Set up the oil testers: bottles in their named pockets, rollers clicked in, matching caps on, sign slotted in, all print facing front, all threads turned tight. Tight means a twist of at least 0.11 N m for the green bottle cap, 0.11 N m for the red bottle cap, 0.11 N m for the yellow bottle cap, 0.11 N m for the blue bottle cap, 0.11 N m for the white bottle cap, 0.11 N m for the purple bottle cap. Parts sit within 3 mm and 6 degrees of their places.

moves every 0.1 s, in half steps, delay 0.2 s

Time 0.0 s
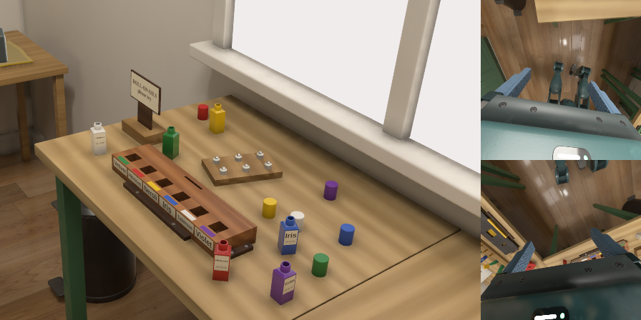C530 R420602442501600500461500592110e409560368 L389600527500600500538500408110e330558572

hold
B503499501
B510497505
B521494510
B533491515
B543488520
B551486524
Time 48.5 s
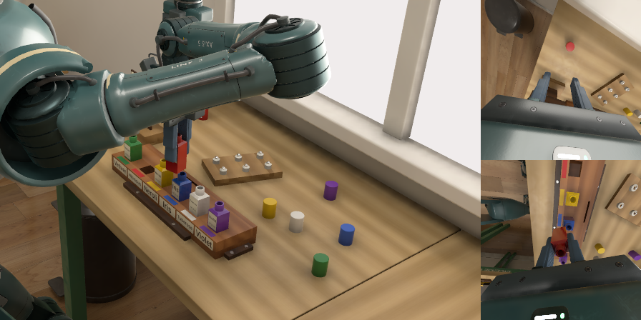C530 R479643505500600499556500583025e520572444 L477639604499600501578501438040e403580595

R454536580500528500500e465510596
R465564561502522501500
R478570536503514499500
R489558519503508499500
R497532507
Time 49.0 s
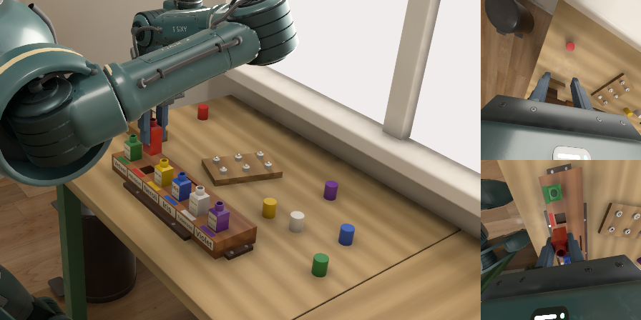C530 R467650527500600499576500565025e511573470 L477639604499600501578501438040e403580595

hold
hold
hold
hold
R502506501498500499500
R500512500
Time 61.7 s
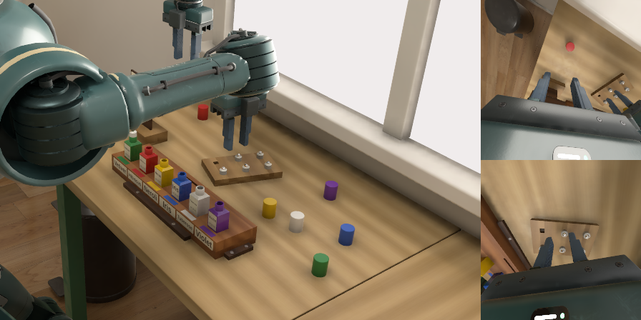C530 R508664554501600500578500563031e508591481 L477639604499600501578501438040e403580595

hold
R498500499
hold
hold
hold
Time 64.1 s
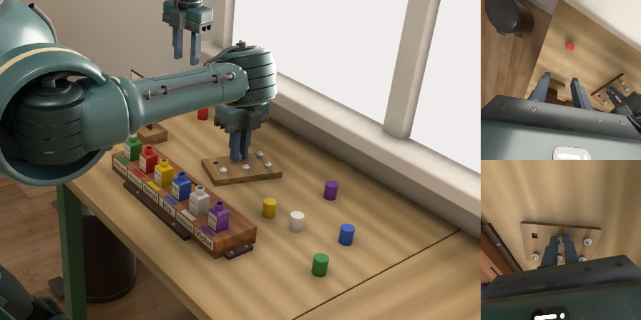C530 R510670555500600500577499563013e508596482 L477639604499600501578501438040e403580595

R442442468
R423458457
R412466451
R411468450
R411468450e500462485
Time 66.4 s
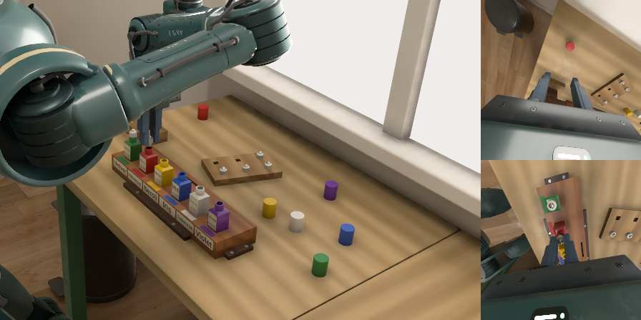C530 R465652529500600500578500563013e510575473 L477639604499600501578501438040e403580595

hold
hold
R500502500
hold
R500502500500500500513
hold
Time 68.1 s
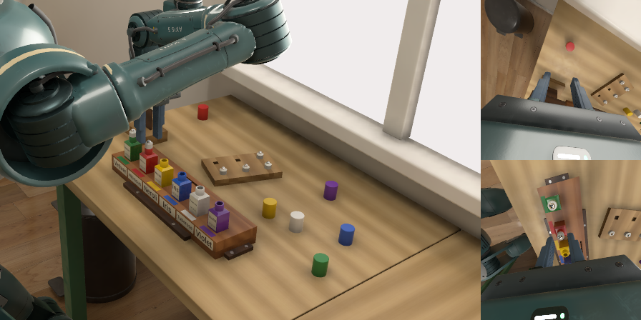C530 R465650529501600499577500563026e510574473 L477639604499600501578501438040e403580595

hold
hold
hold
R500502500
R500510500
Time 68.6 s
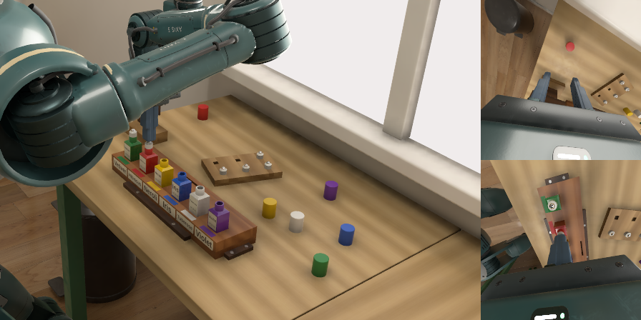C530 R465650529501600499577500563000e510574473 L477639604499600501578501438040e403580595

R500520500
R500526500
R499536497
R501536498
R501532498
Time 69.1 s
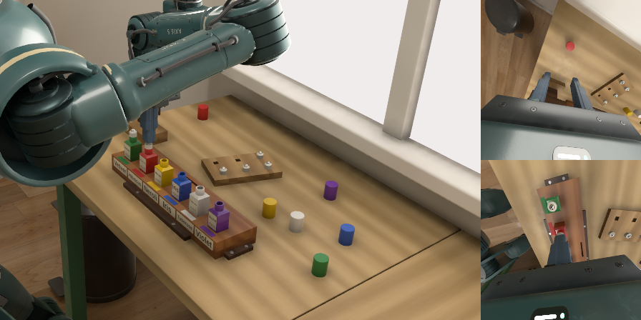C530 R465651530501600500578499563000e510574473 L477638604500600501578501438040e403580595

R501516498
R501500498497500501531
R501486498
R500476500
R500478500
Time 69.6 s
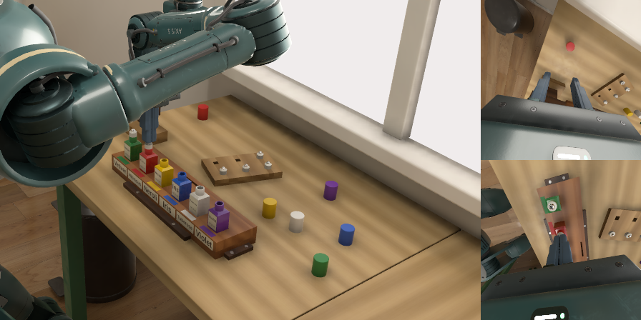C530 R465651529501600499578500563005e510574473 L477639604499600501578501438040e403580595

R500490500
R500496500
hold
hold
hold
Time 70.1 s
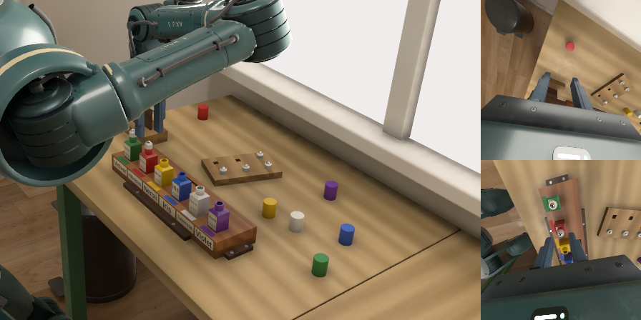C530 R465647529501600499578500563031e510573472 L477638604499600501578501438040e403580595

R518502510e501496498
R539502520
R568504534501500498500
R586510544
R594522550
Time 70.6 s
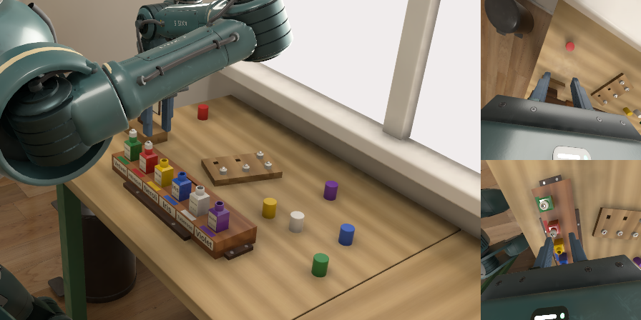C530 R470647532501600499578500563031e510572472 L477638604500600501578501438040e403580595

R595532548
R595536548
R591536546
R592538549
R592538549
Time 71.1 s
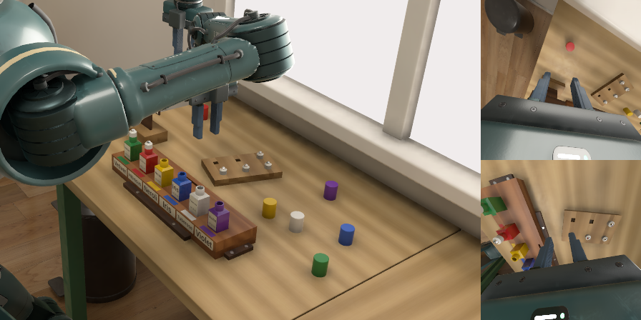C530 R495653545501600499578500563031e512581473 L477638604499600501578501438040e403580595

R592538549
R587536547
R565532535
R544528524
R521516511
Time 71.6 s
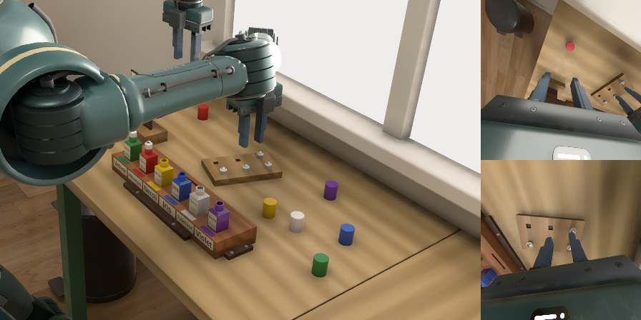C530 R517663557501600499578500563031e507593482 L477638604499600501578501438040e403580595

R507506505
hold
hold
hold
R501512503
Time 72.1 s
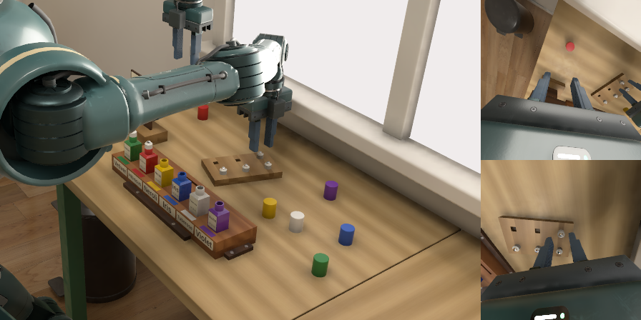C530 R521666559501600500577499563031e504597487 L477638604499600501578501438040e403580595

R498524504502500501500
R499532502
R500528500
R500520500
hold
hold
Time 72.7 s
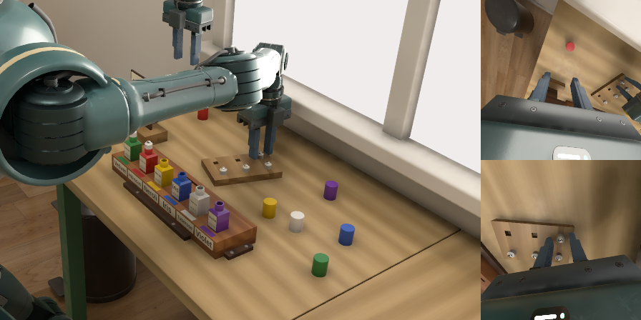C530 R521671559501600501578499563031e503600487 L477639604499600501578501438040e403580595

R499502502500500500469
hold
hold
hold
hold
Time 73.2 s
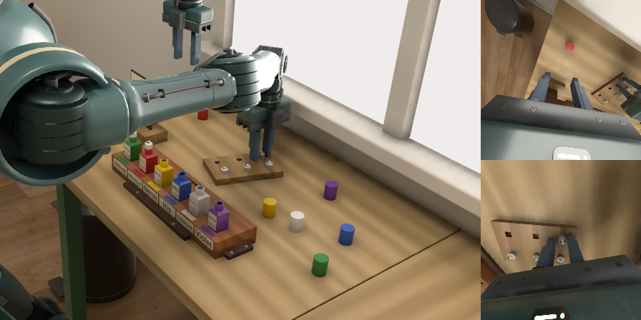C530 R521672559501600501578499563020e503601488 L477638604499600501578501438040e403580595

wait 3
R500484500
R499464497
R489442484
R474438465
R458446442e548436431
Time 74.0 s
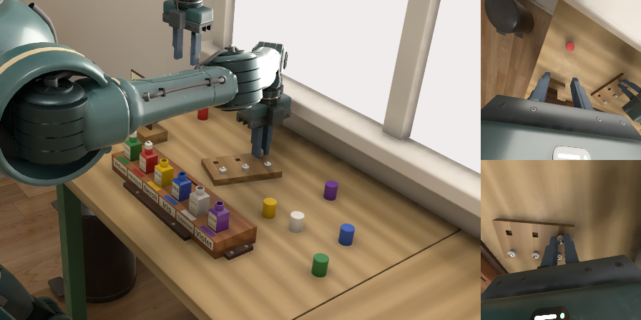C530 R521669559501600501577499563013e503599487 L477639604499600500578501438040e403580595

R443462425
R437472415
R436474413
R437476414
R436474413
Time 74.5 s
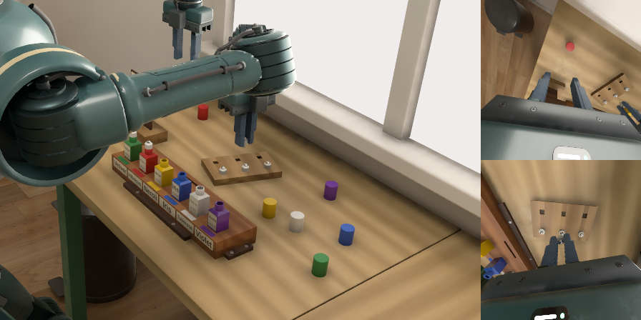C530 R510657544502600501577498563013e514585470 L477639604499600500578501438040e403580595

R437474415
R437474415e508464442
R437482415
R440490417
R452496431
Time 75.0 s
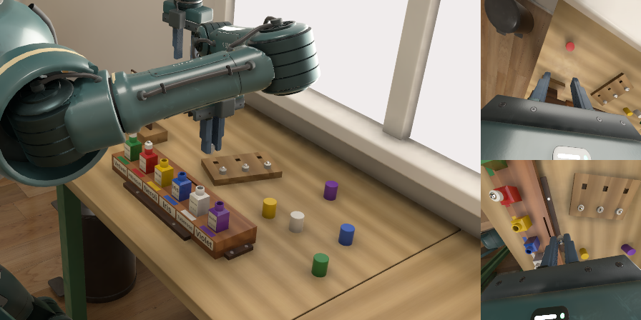C530 R494650522501600501577498563013e519576453 L477639604499600500578501438040e403580595

R467502451
R483508475
R494510493
R500508500
hold
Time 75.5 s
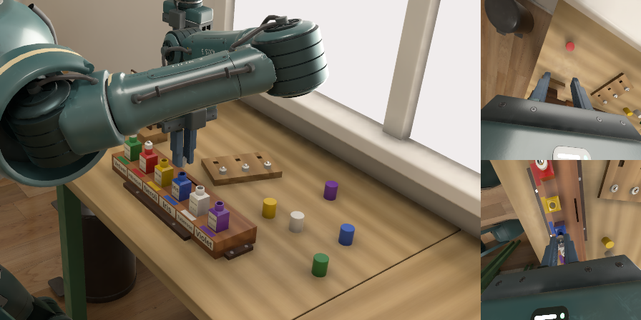C530 R483649507501600501578499563013e520573444 L477638604499600500578501438040e403580595

hold
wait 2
R500506500
R500514500
R500520500
R500520500
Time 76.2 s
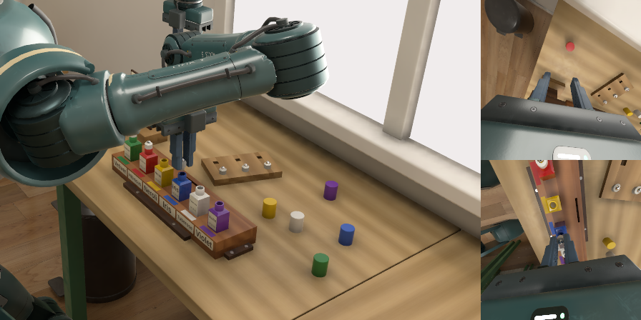C530 R483651507501600500578499563013e520574445 L477638604499600501578501438040e403580595

R500512500
hold
hold
R500500500500500500513
hold
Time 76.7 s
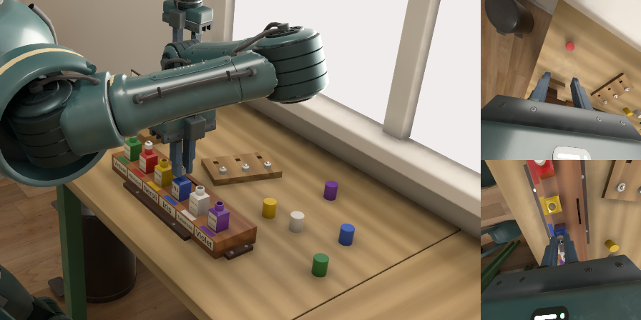C530 R483654507501600500578499563013e521576445 L477638604499600501578501438040e403580595

hold
hold
R500492500
R502474501
R502470501501500503474
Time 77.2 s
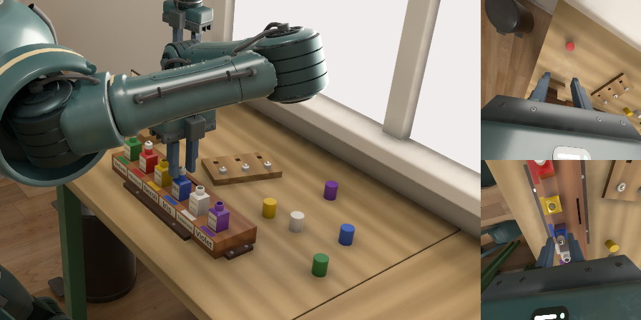C530 R483654507501600500578499563026e521576445 L477639604499600501578501438040e403580595

hold
R500496500
hold
R500500500
hold
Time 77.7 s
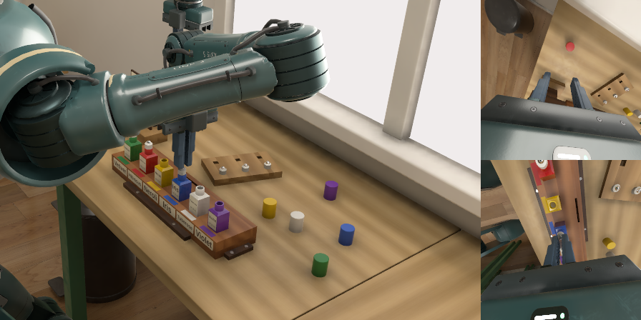C530 R483650507500600501578500563002e520574444 L477639604499600501578501438040e403580595

R500506500
R500514500
R500522500
R499532497
R499536497
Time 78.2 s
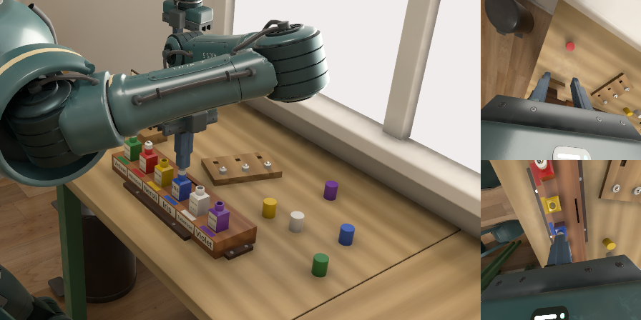C530 R483651507500600501578499563000e521575444 L477638604500600501578501438040e403580595

R500536496e500506511
R502526496e499502508
R500508496e498500504
R501492498497500501531e498496499
R500480500e496490498
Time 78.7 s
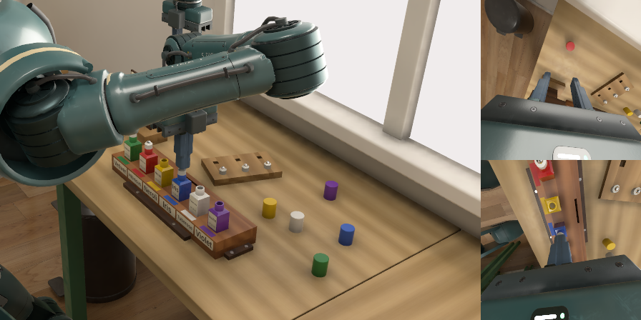C530 R483651507500600502578499563000e520574444 L477639604500600501578501438040e403580595

R500474500e497490497
R500484500
R500494500
hold
hold
